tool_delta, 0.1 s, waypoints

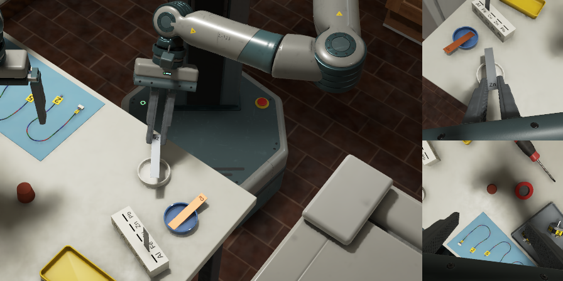R -345 1095 841, 0 100 0, -100 0 -4, 128. L -58 1225 895, -12 83 -54, -98 -17 -4, 18. Camera 1309, 4 81 59, 100 -5 0

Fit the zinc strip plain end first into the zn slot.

R500500500500500500500 L557517504486492425492
